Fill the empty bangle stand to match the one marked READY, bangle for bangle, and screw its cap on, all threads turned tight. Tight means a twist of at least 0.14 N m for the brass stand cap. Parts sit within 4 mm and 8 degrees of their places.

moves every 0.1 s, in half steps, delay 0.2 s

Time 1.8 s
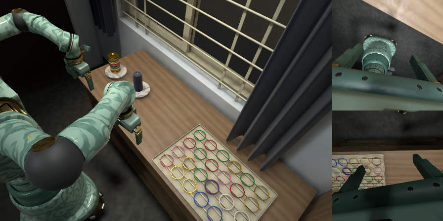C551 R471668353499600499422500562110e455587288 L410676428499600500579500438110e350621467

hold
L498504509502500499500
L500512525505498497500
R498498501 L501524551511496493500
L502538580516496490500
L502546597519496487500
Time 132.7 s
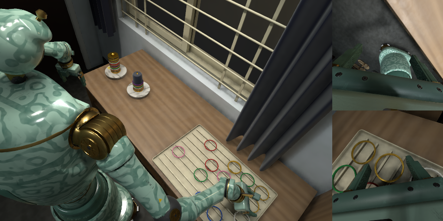C551 R608740310572568490486500401081e508674288 L382707458500600500596500474110e314635441

R500498500500500500496
R500490500500498500500
R500472500500494500500
R490456511500490500500
R472442534500482500500
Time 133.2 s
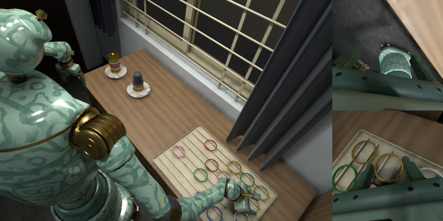C551 R609740310572568490486500401067e508674287 L382707458500600500596500474110e314635441

R454446560500476500500
R440464578500476500500e476498473
R432480586500476500500e474510486
R430484589502474499500e479510491
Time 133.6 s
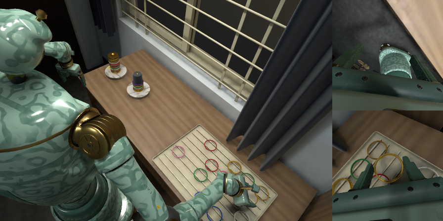C551 R603729317573568499499500400067e506669278 L382707458500600500596500474110e314635441

R430482589502474499500e484508496
R429484591500474500500e490508501
R429482591500474500500e495508505
R429482591500474500500e498510509
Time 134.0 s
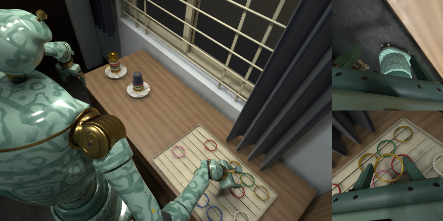C551 R588725336572568513518500402067e501671276 L382707458500600500596500474110e314635441

R427482591501474502500e502512514
R427484591501474502500
R429484591502474499500
R428482589502474499500
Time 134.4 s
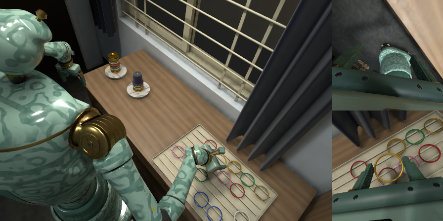C551 R574721354569568525534499406067e501673278 L382707458500600500596500474110e314635441

R426482590501474502500e509518535
R428482589501474502500e509522541
R428482589500474500500e508522547
R428482589500474500500e507522552
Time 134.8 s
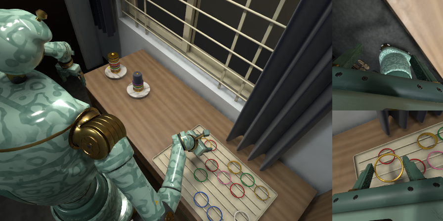C551 R556717376562568539554500416067e502677285 L382707458500600500596500474110e314635441

R428482589501474502500e506522556
R426482590501474502500e504524561
R428482589502474499500e501524566
R428482589502474499500e499520568
